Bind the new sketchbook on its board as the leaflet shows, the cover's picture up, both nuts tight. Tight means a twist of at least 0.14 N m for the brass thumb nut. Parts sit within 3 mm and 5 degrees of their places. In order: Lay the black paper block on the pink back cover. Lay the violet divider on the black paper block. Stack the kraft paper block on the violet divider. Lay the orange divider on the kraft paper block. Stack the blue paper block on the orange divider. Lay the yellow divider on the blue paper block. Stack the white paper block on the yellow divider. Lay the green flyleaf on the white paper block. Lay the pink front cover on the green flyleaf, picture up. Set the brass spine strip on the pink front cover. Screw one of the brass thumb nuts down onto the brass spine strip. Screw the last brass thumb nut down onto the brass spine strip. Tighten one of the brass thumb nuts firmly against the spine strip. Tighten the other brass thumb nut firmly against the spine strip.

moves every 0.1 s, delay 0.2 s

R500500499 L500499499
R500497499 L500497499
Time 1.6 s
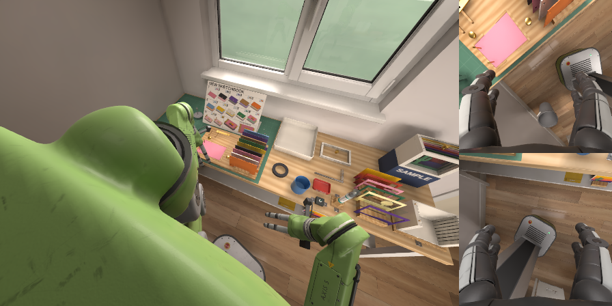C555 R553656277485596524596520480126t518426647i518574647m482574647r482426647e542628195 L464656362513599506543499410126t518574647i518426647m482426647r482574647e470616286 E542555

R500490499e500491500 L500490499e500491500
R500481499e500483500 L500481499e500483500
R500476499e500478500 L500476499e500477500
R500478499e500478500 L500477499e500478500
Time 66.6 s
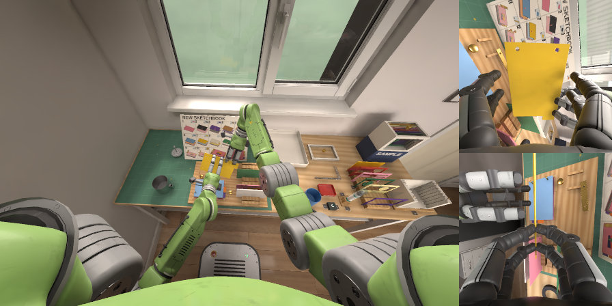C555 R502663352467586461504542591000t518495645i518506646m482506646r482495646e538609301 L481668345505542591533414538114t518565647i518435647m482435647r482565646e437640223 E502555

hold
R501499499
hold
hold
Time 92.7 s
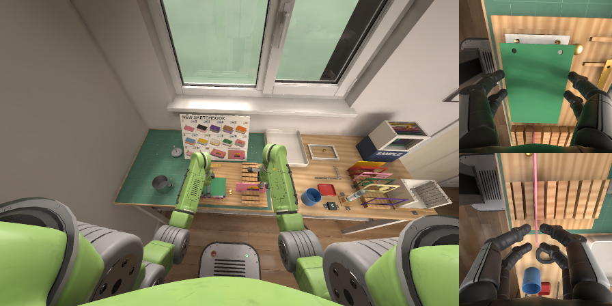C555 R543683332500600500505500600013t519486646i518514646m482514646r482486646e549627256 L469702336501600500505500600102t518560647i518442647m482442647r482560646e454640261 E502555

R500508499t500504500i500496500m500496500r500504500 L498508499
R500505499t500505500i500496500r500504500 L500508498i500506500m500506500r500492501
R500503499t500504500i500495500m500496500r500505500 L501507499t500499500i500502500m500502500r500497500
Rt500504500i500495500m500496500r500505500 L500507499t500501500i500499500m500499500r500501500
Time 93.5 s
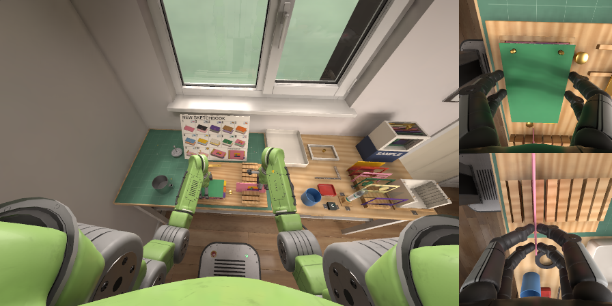C555 R543689333500600500505500600000t519492647i518509647m482509647r482492647e549629256 L467708336501600499505501600106t518562647i518440647m482440647r482561646e454641261 E502555

R500493499t500530480i500460469m500460469r500541468 L500483497503500500500i500496500m500496500
R500485499m500462470 L499478494506501501500t500501500i500498500m500498500r500501501
R498475499m500462471 L498475491511503502500t500502500i500496500m500496500r500502501
R496464499 L498476487515504502500m500497500
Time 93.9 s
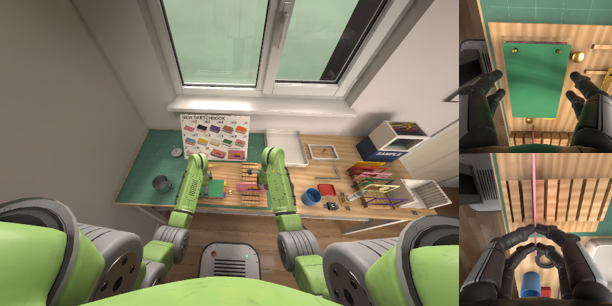C555 R543688332500600500505500600000t519494645i518506645m482506645r482494646e549629255 L467703336501600502505498600113t518565647i518436647m482436647r482565646e454641257 E502555

R492454499 L497477485518504502500r500501500
R488449501 L497477485519504502500
R483453508497500502500 L497478486520505502500
R478463516494501504500 L497479487520505502500
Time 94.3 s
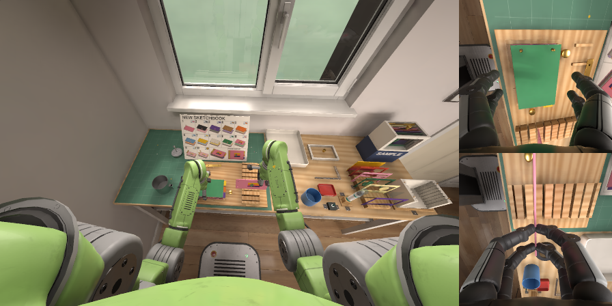C555 R541672333500600501505499600000t519494645i518506645m482506645r482494646e548623258 L466693332498597523511477597119t518567647i518433647m482433647r482567647e450641240 E502555

R471476527491502507500 L499479489520505502500
R466488533489502509500 L503478492520505502500
R464497532488502510500e490480553 L509478497520505502500
R463501526488502510500 L514478502520505502500
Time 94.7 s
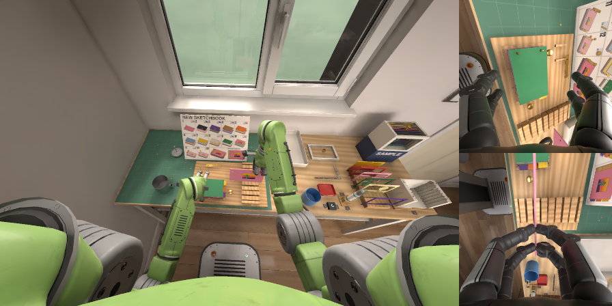C555 R531659341493599491506509599000t519494645i518506645m482506645r482494645e545613275 L465684328498587549519452586119t518567647i518433647m482433647r482567647e445638223 E502555

R464503517489502510500 L518478505520505502500
R465504510489502510500 L520477506520505502500
R467506507490502510500 L520478505520505502500
R469506506490502510500 L520479507520505502500
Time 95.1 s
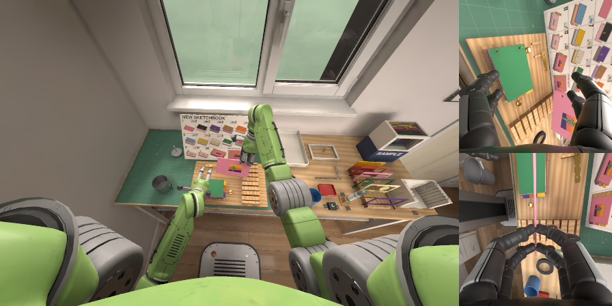C555 R516659350480595474506528596000t519494645i518506645m482506645r482494645e541607291 L471674330500570571526431568119t518567647i518433647m482433647r482567647e436636216 E502555

R475505505492502508500 L519483510519504501500
R482504504495502506500 L516488515516504501500
R490503502 L512497522511503501500
L508504526506502501500
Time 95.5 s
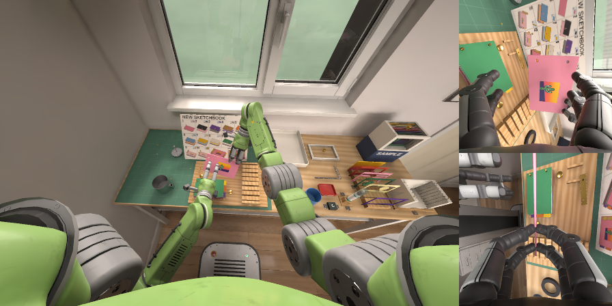C555 R504661352469587462505541591000t519494645i518506645m482506645r482494645e538607301 L479665334503549587531417546119t518567647i518433647m482433647r482567647e431637218 E502555

R500499498500500501500 L504507522
L502506514501500500500
L501503507
hold
